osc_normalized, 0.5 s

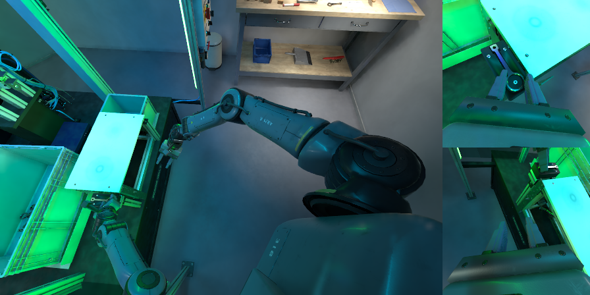R 604 -113 80, 17 70 -69, 86 23 44, 40. L 712 184 35, 69 -11 -72, -16 -99 0, 39. Base. Camera 194 -49 895, 24 -34 -91, -82 -57 0

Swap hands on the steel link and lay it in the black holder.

[0.000, 0.000, 0.000, 0.000, 0.000, 0.000, 0.14, -0.002, -0.001, -0.003, 0.000, 0.000, 0.000, -0.16, 0.000, 0.000, 0.000]
